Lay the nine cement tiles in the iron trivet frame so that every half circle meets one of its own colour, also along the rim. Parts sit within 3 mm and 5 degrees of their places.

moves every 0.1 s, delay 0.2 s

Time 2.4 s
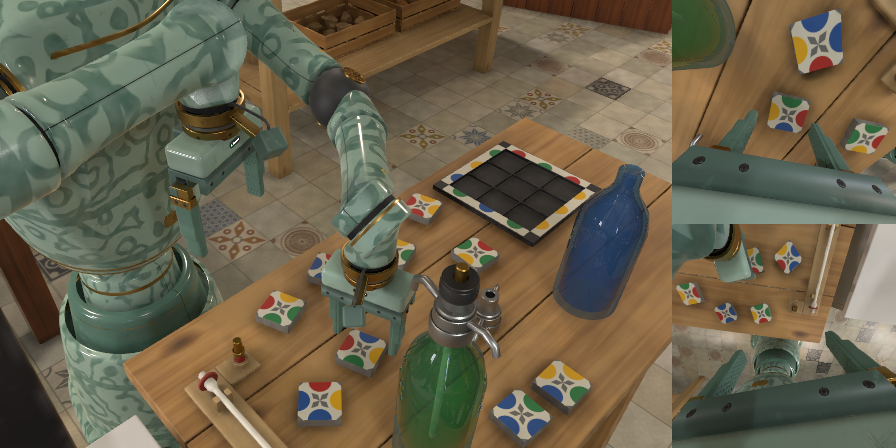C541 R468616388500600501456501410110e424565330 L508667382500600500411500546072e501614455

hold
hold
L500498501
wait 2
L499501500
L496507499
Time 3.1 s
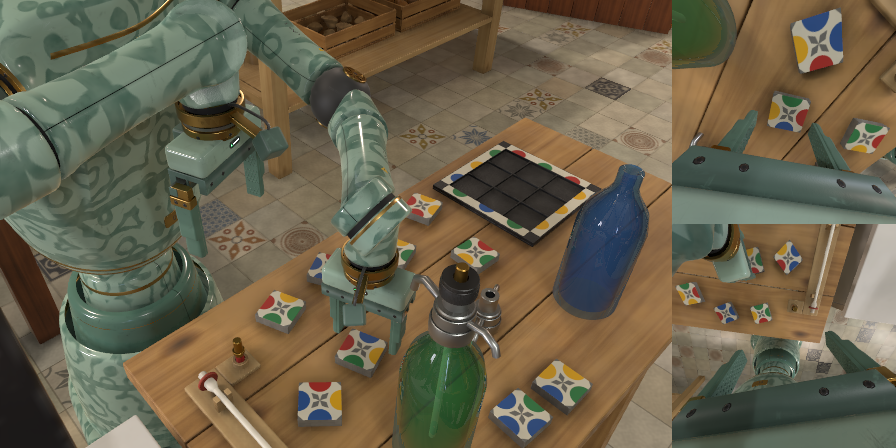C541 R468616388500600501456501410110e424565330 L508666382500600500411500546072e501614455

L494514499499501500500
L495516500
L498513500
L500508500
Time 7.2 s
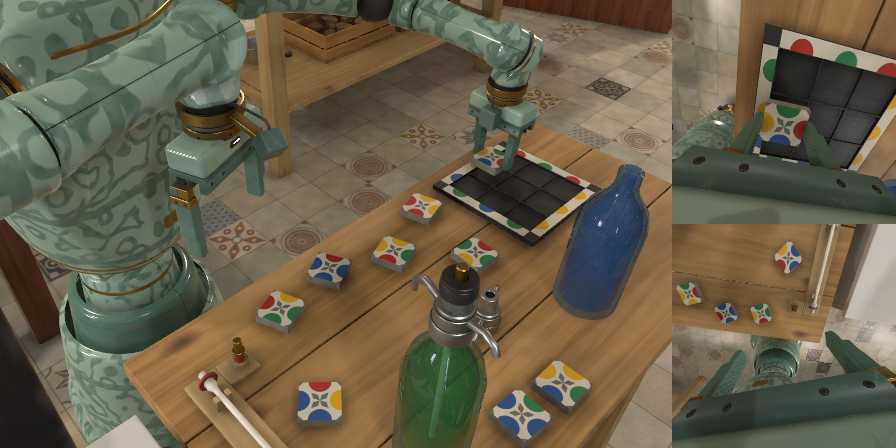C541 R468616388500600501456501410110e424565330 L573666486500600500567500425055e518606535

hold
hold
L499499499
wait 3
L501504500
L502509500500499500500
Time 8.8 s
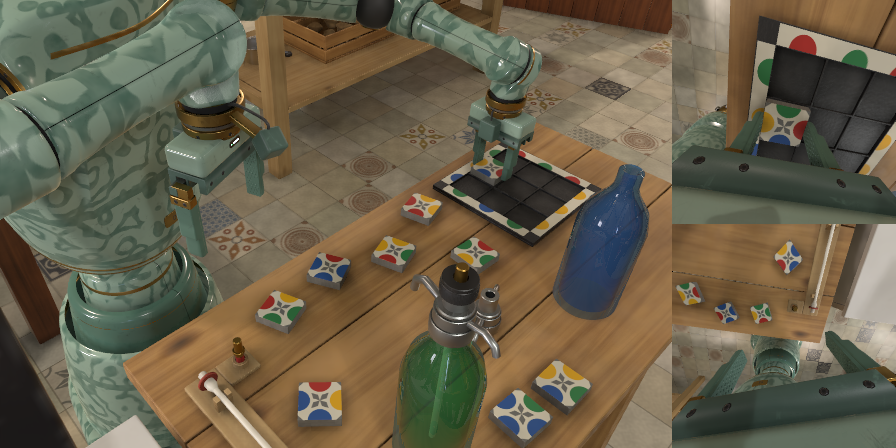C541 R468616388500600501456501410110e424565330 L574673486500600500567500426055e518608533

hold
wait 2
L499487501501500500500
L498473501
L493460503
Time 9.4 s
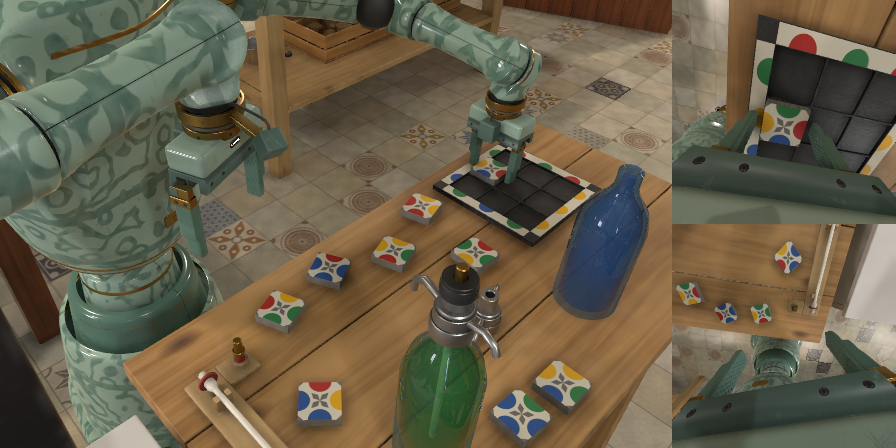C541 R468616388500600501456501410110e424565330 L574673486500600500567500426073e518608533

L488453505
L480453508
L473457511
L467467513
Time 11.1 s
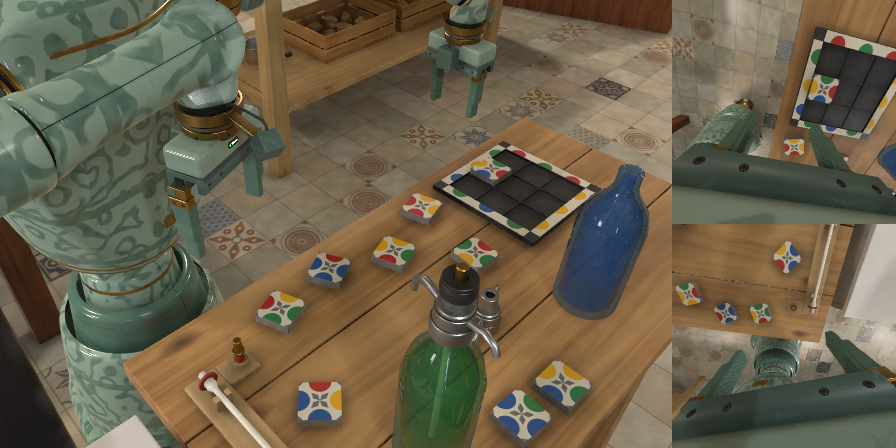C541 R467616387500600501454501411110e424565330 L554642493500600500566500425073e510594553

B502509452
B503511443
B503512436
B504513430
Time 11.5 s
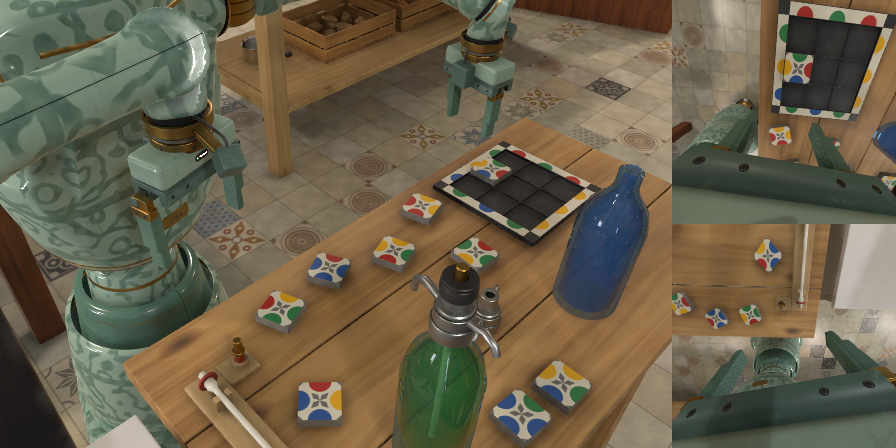C541 R459616382500600501443501418110e411565330 L559642476500600500556500417073e521594542

B504514425
B504514424
B504514422
B504514424
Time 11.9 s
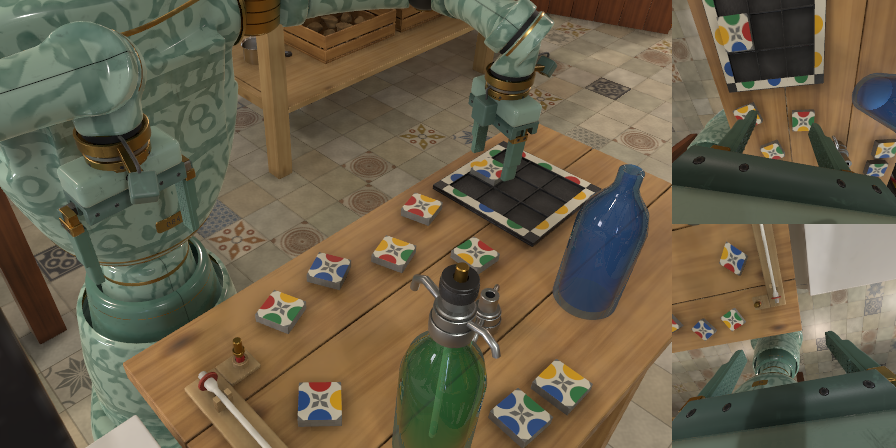C541 R445616374500600501427501432110e387565335 L562642445500600500536500407073e539594519

B503514428
B503513432
B503511437
B503510445
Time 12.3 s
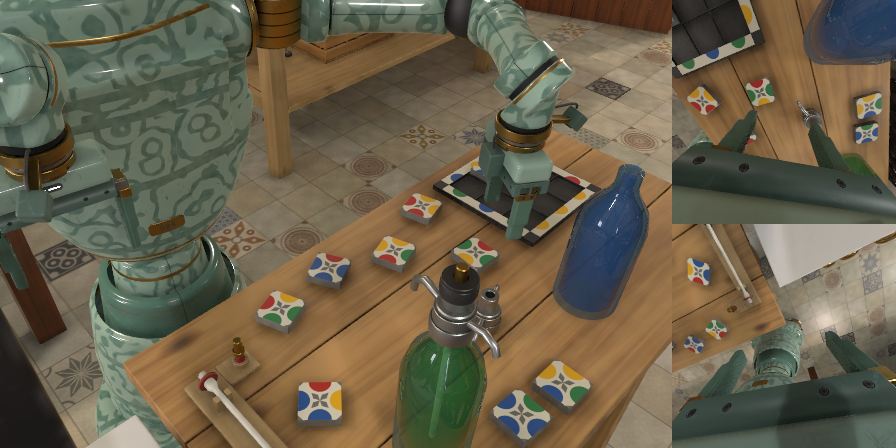C541 R428616371501600501413501450110e362565345 L558642412500600501514500401073e553594489

B503508455
B502507465
B501505476
B500502487
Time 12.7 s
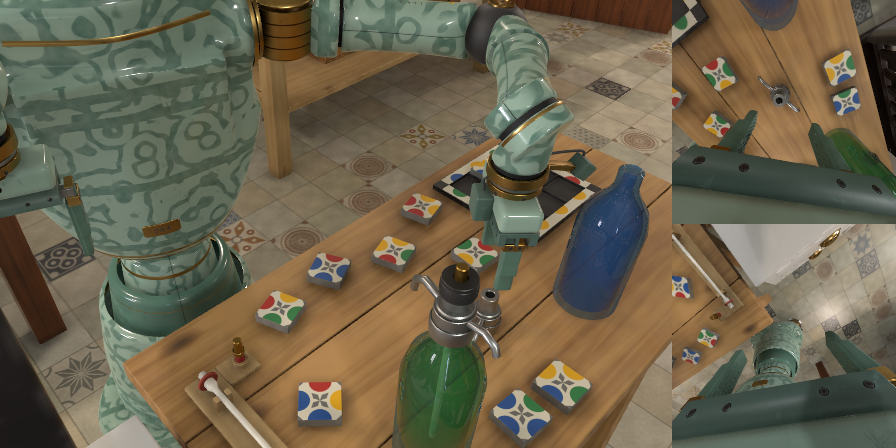C541 R416616370501600500406501465110e345565357 L551642391500600500499500400073e558594465

hold
hold
hold
hold
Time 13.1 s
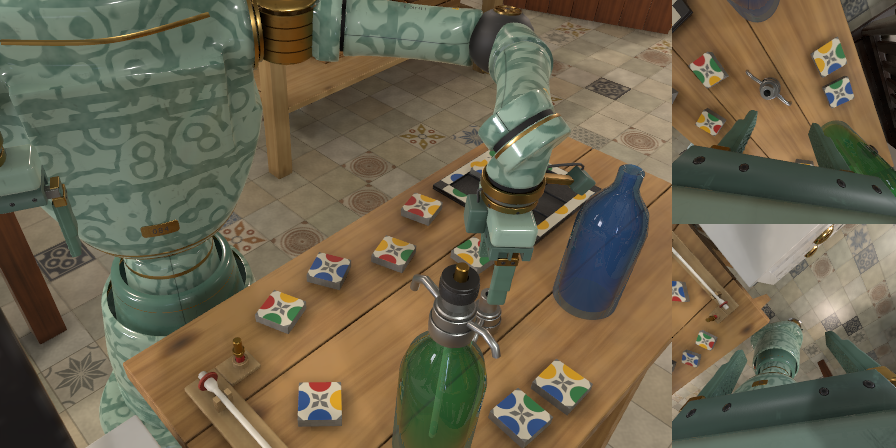C541 R413616370501600500405501468110e341565360 L548642386500600500495500400073e559594459

hold
L509499494500509500500
L520500485500519500500
L531506476500529500500
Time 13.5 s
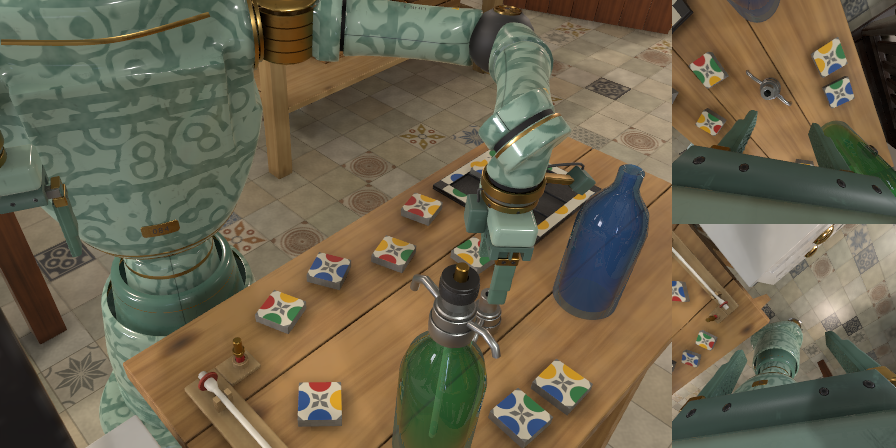C541 R413616371501600500405501468110e341565360 L549642386500600500493500400073e559594459

L540514470499536500500
L541525470499536500500
L536534473499532499500
L526539481499523499500
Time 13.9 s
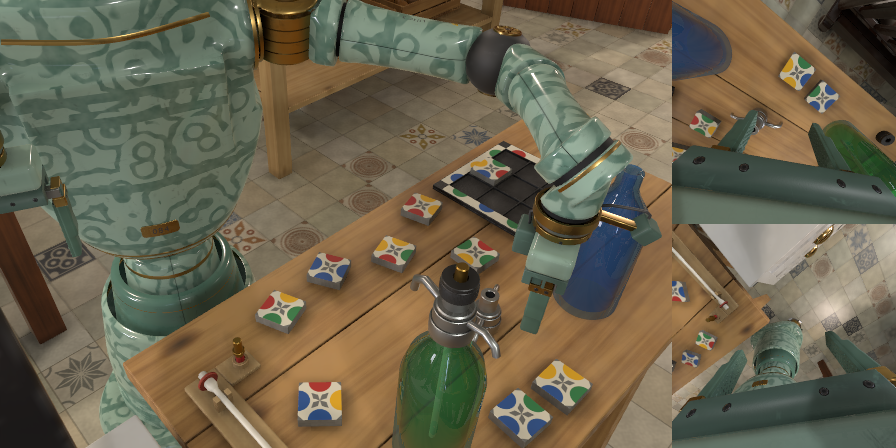C541 R413616370501600500405501468110e341565360 L563646375499600500450500413073e557597450

L516539489500514499500
L508531495499507499500
L503520498499503498500
L501509499
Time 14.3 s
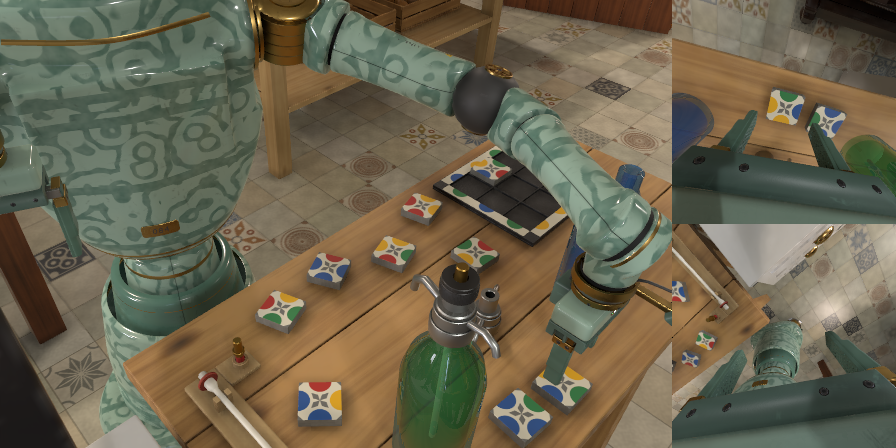C541 R413616370501600500405501468110e341565360 L573663368499600501426500432073e551606438

L500502500
hold
hold
hold
hold
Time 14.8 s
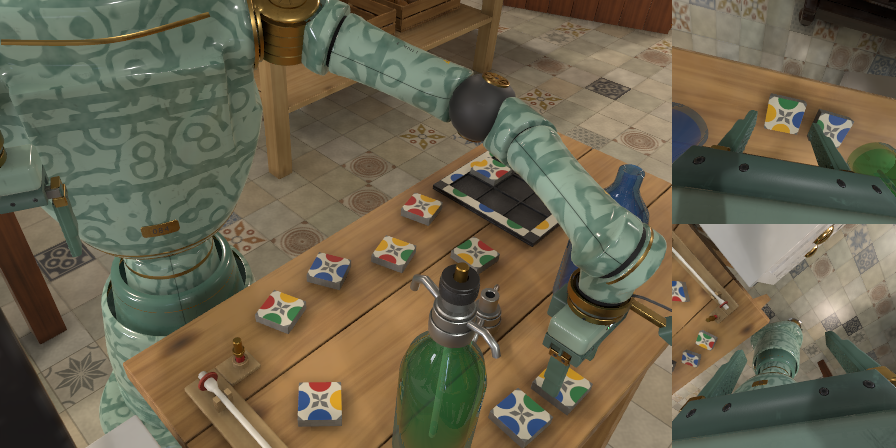C541 R413616370501600500405501468110e341565360 L573667368500600500425500433073e550608437

L499507500500500501500
L499514500
L499516500500499501500
L500513501
L500508501
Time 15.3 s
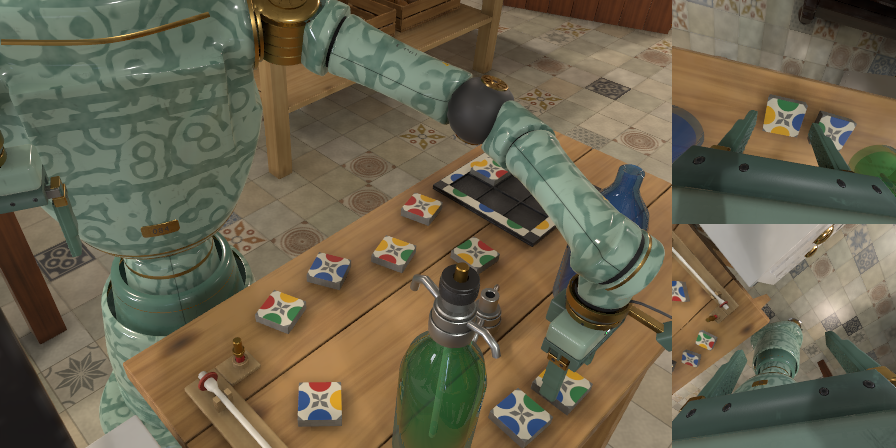C541 R413616371501600500405501468110e341565360 L573670367499600500425500433073e550609437

L500503500
hold
hold
L500499501500500500473
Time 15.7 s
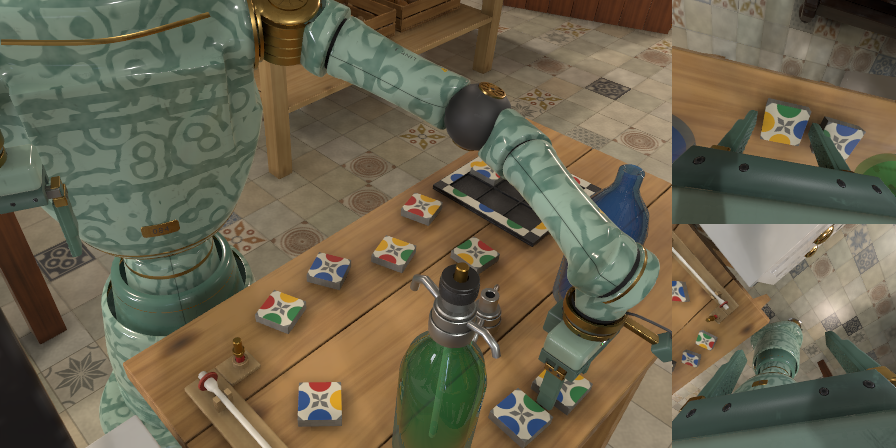C541 R413616371501600500405501468110e341565360 L573674368499600500426499433073e549611436

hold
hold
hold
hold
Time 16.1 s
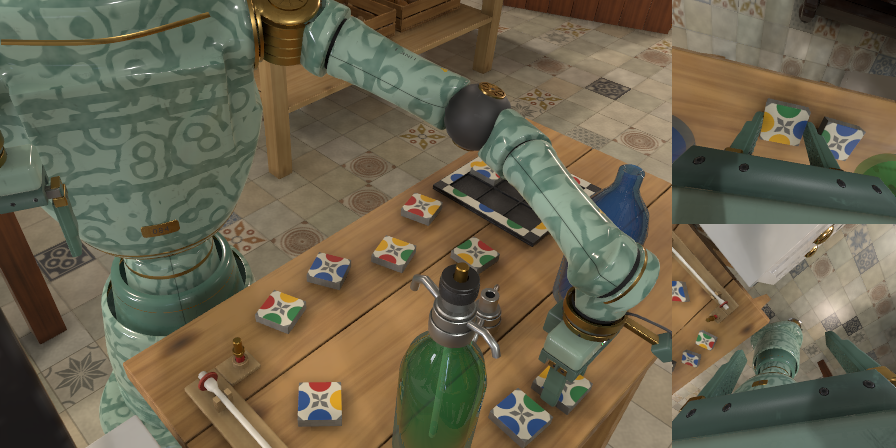C541 R413616370501600500405501468110e341565360 L573674368499600500426499433055e549611436

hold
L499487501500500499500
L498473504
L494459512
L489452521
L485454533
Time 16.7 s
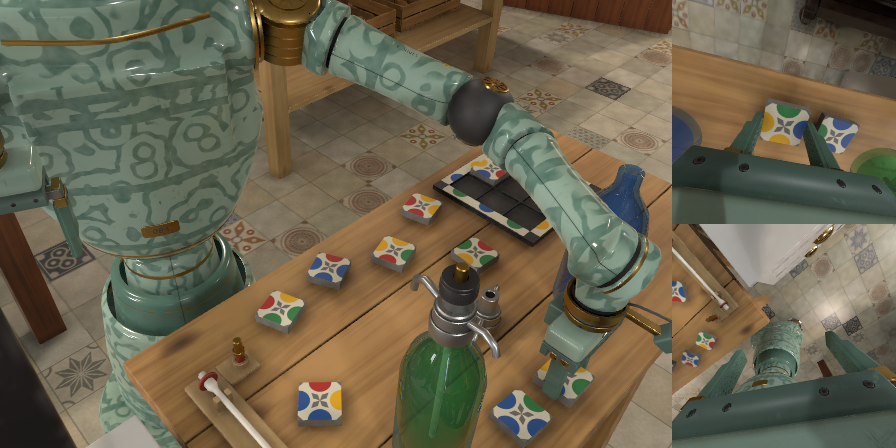C541 R413617370501600501405501468110e341565360 L573669368500600500426500433056e551609438

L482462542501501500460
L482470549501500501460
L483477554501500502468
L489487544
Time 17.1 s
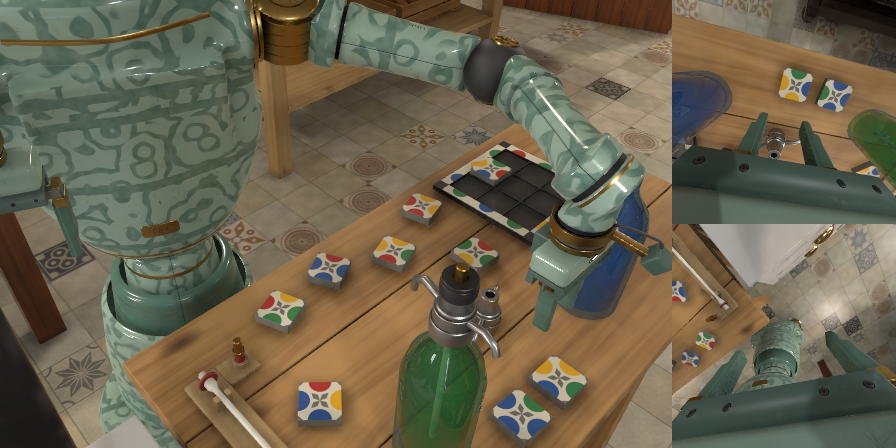C541 R413616370501600501405501468110e341565360 L567649381501600499426500433032e557601454

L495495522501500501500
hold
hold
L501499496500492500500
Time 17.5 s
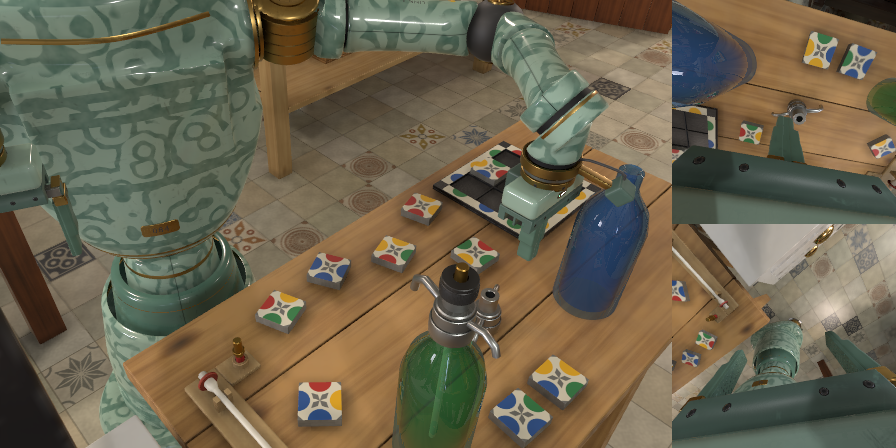C541 R413616371501600500405501468110e341565360 L563643398501600499426500433000e559595471

L504499490500482500500
L507500482500471501500
L509500476500462500540
L509500473500458499540
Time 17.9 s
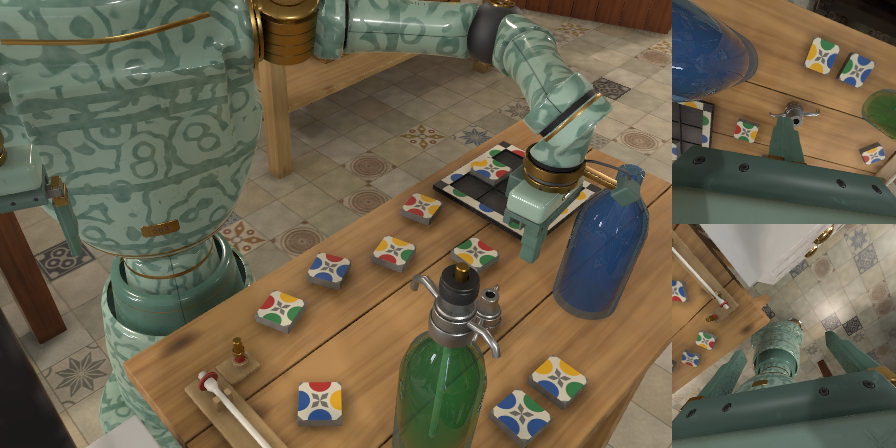C541 R413616371501600500405501468110e341565360 L564643396500600500435500424000e559596469

L509502472500457499540
L510507472500456500536
L511515473499456499500
L510525473499458499500
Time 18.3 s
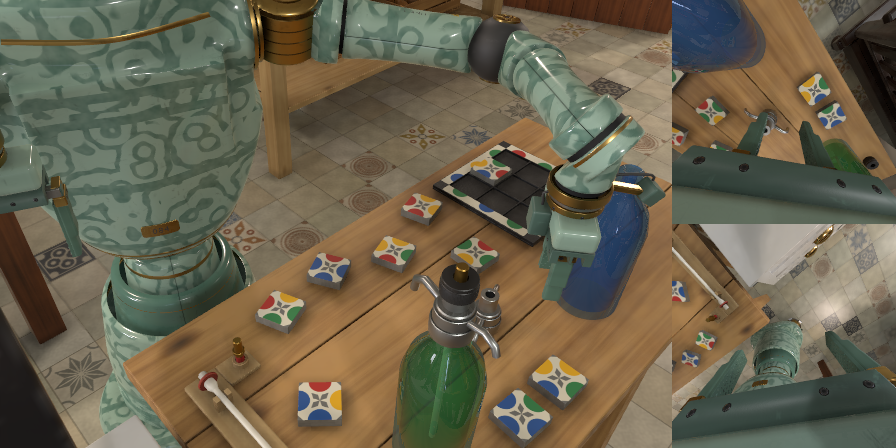C541 R413616371501600500405501468110e341565360 L568643384500600501491501400045e558596456

L509534475499461499500
L507538482499471499500
L504536489499482499500
L502528495499491499500
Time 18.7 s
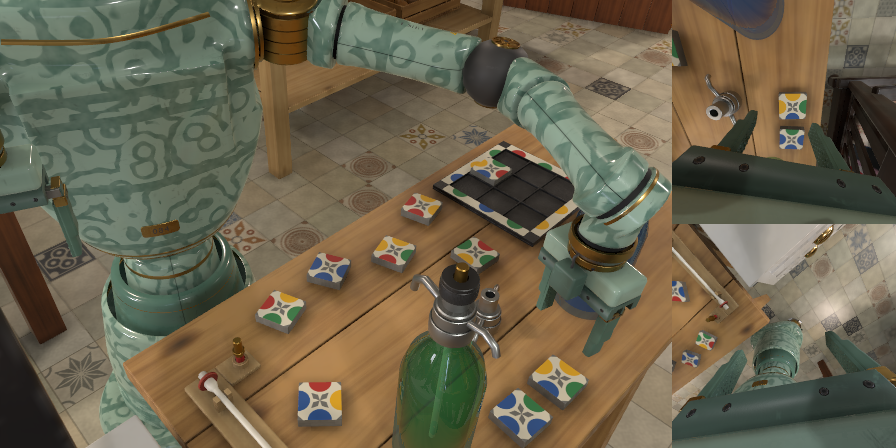C541 R413616371501600500405501468110e341565360 L572654372499600501552501415072e555600443

L501518499
L500508500
hold
hold
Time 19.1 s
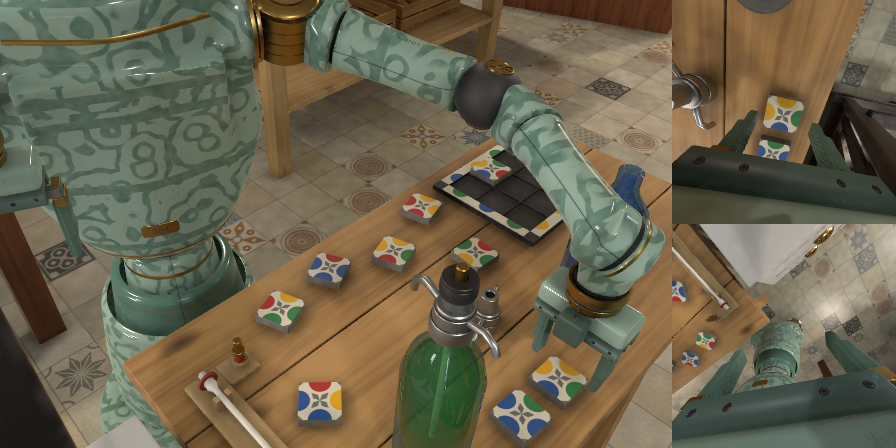C541 R413616370501600500405501468110e341565360 L573667369500600500566500425072e552605439

hold
L499506501
L498513502
L499515501
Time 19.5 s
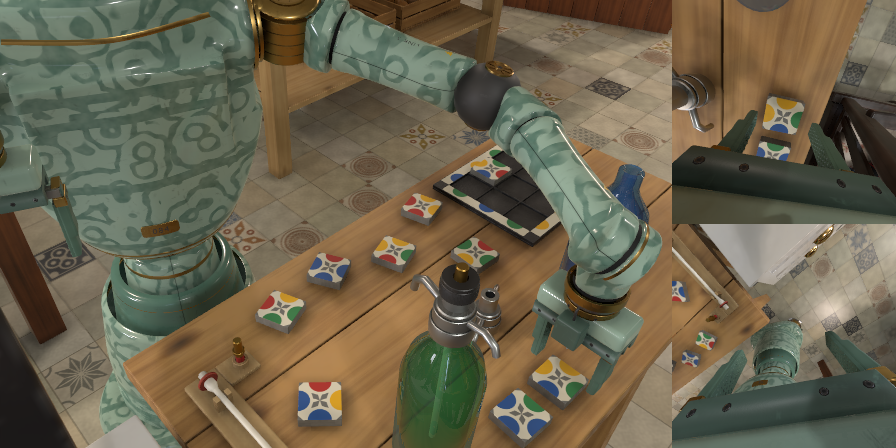C541 R413616370501600500405501468110e341565360 L573667369500600500566500425072e552605439

L500512501
L500507500
L500504500
hold
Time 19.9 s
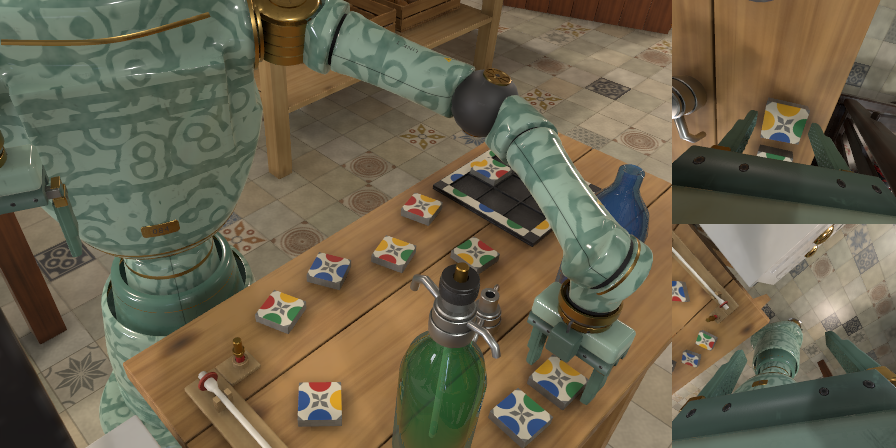C541 R413616370501600500405501468110e341565360 L572674369500600500566500425072e551608439

hold
L500499501500500500473
hold
hold
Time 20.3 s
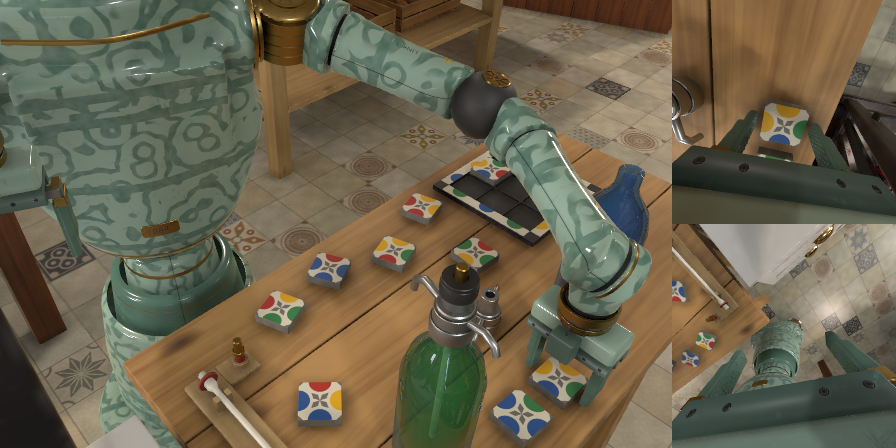C541 R413616370501600500405501468110e341565360 L572674369500600500566500425070e551608439

hold
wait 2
L499487501
L499473501
L499458501
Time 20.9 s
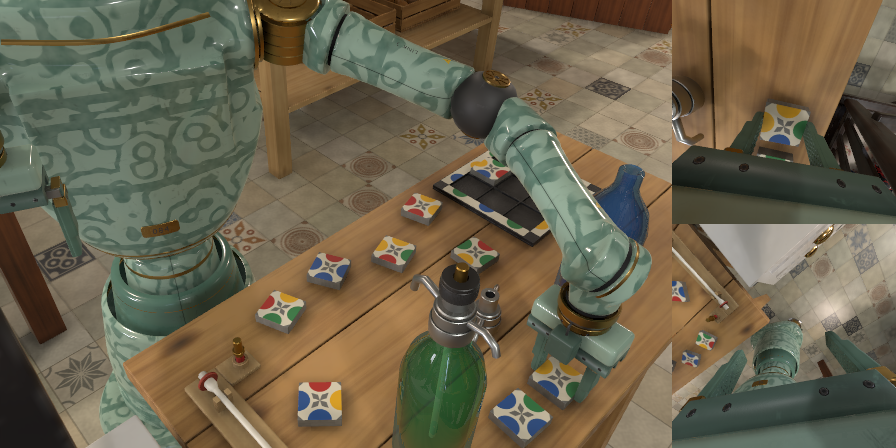C541 R413616370501600500405501468110e341565360 L572674370500600500566500425055e551608439

L498447501500501500500
L497447505501502500500
L494454512501505500500
L487466528500512500500
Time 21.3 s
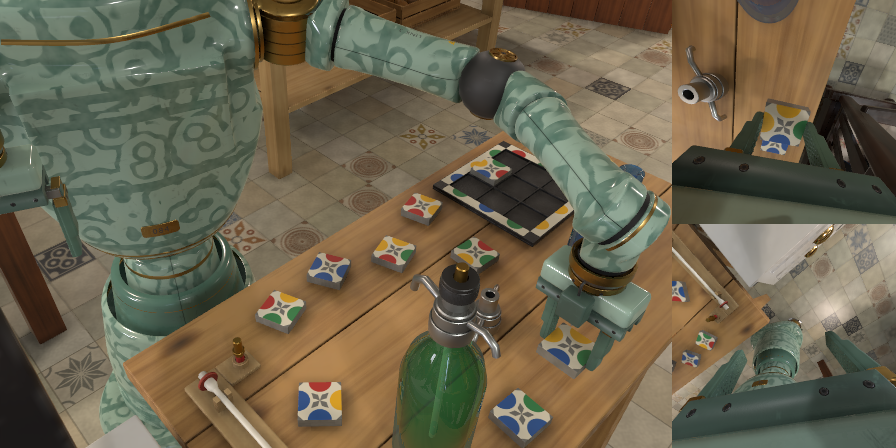C541 R413616370501600500405501468110e341565360 L572655370500600499565499424055e554601441

L480478544500520501500
L479489554501524501500
L481497557501524501500
L486500559501525502500
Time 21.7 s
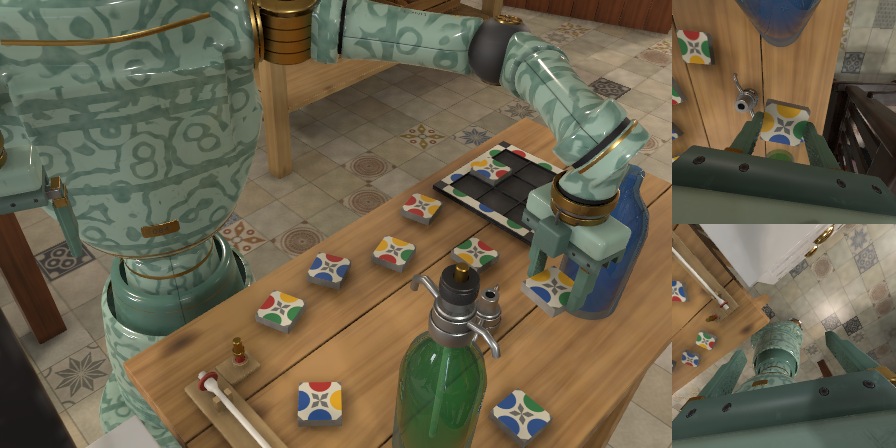C541 R413616371501600501405501468110e341565360 L566642384501600499547498412055e558595454

L491500560501525502500
L497500561501525501500
L503500560501525501500
L510499559501525501500
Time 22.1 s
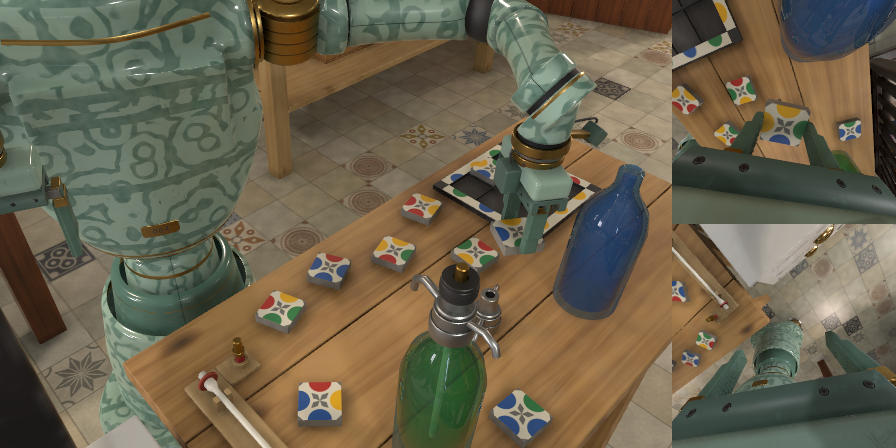C541 R413616370501600501405501468110e341565360 L562642409500600499511499401055e559592480

L516500558501525501500e479490550
L522501555500524501500e478495543
L528504552500524501500
L533510549500524500500
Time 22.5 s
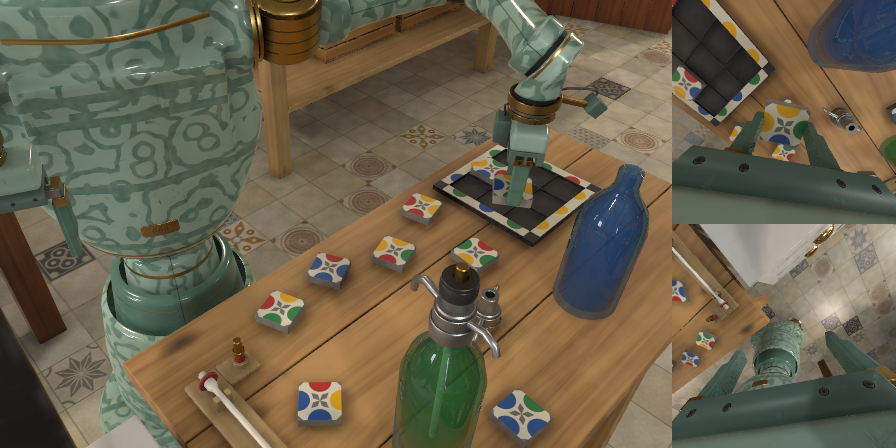C541 R413616371501600501405501468110e341565360 L568641434500600499474499403055e551585504

L534516543500523500500
L535525538500522499500e493511510
L534532533500520499500e497514505
L526537524500515499500e501512499
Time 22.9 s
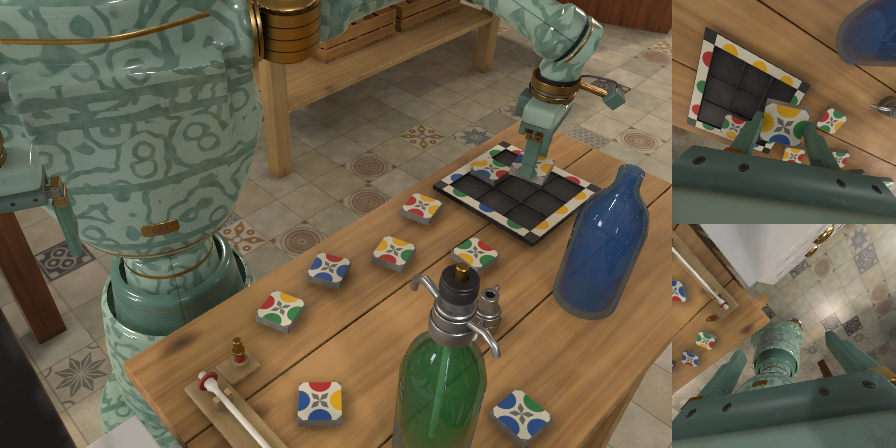C541 R413616371501600500405501468110e341565360 L582647455499600500442499419055e544585516

L518538515500510499500e504509495
L509530507500505499500
L503518502
L500509500
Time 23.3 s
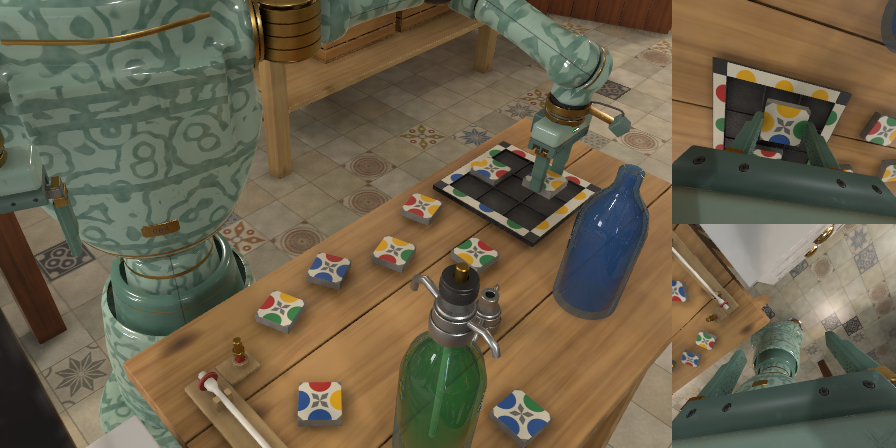C541 R413616370501600500405501468110e341565360 L593663464499600500427499432055e544590516

L500502500
hold
hold
L502502500501501500500
L505505500501501499500
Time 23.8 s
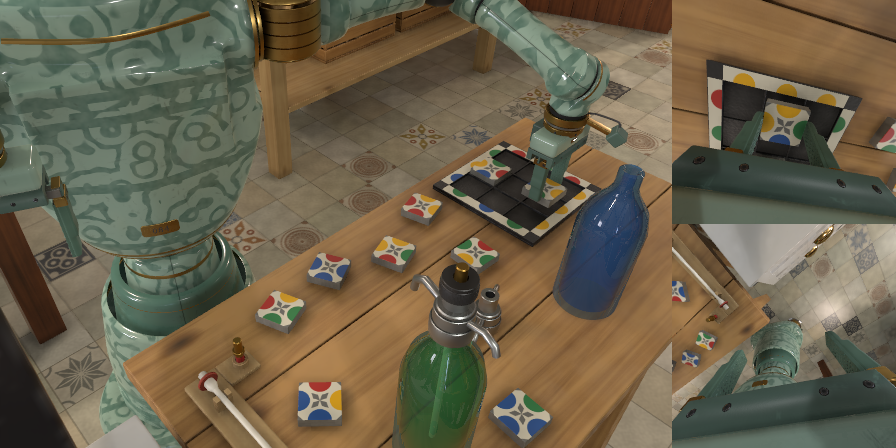C541 R413616371501600500405501468110e341565360 L593667464500600500426500433055e544591515

L504507500
L501508500
L500508500
L500506500
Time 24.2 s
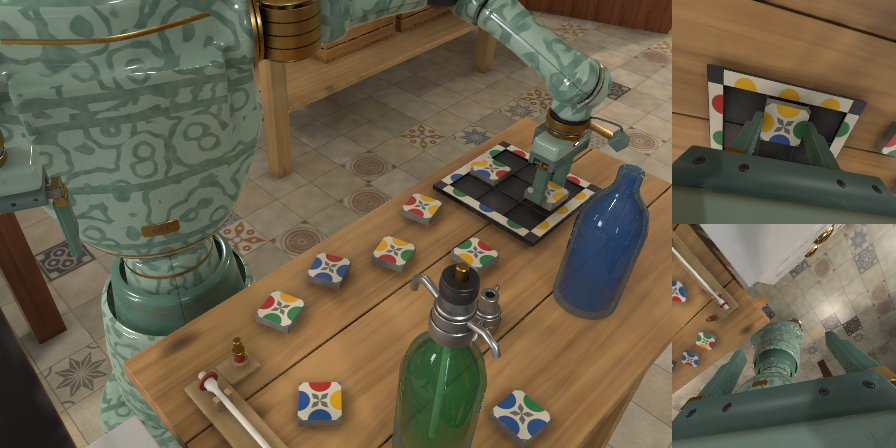C541 R413616370501600500405501468110e341565360 L595669464501600501426501433055e545591514

L499503500
L499501500500500500517
hold
hold
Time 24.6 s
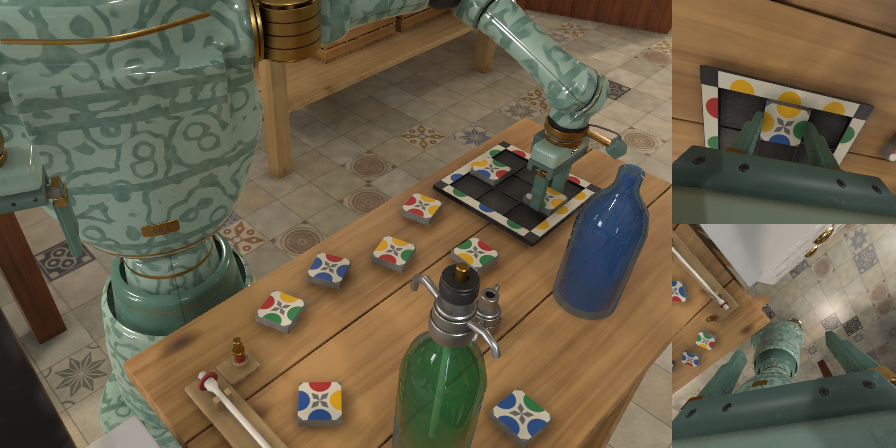C541 R413616371501600500405501468110e341565360 L595672464501600501426501433055e546591513

hold
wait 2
L499487500499500501500
L497473498e495499507
L489461493e493496509
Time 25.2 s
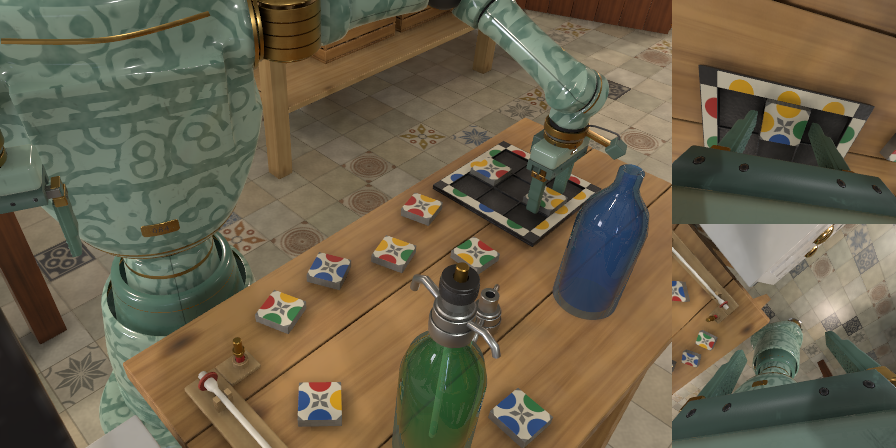C541 R413616371501600500405501468110e341565360 L595672464501600501426501433072e546591513

L481454485e494493508
L472456478e497492504
L466462471e500491500
L462471465e505493493
